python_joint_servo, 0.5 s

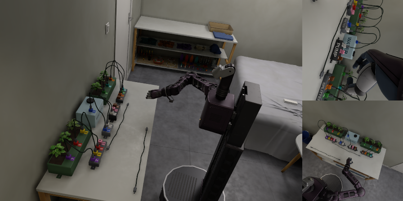R joints 74 53 -83 134 14 -68 13, 520 -116 158, 76 -37 -54, 48 87 9, 14, tips 14 21 91, 14 58 91, 6 36 62, -8 34 55, -18 33 50. Torso joints 576. Base. Camera 164 1216 1075, 20 -80 -57, -94 -32 12
arm.servo_j([1.296, 0.932, -1.454, 2.332, 0.249, -1.183, 0.231])
arm.gripper.move(0.014)
arm.move_thumb(0.014, 0.021, 0.091)
arm.move_index(0.014, 0.058, 0.091)
arm.move_middle(0.006, 0.036, 0.062)
arm.move_ring(-0.008, 0.034, 0.055)
arm.move_little(-0.018, 0.033, 0.050)
torso.move(0.576)
base.move(0.000, 0.000, 0.000)

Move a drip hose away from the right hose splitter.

arm.servo_j([1.299, 0.887, -1.444, 2.261, 0.280, -1.215, 0.245])
arm.move_thumb(0.014, 0.020, 0.091)
arm.move_little(-0.018, 0.033, 0.049)
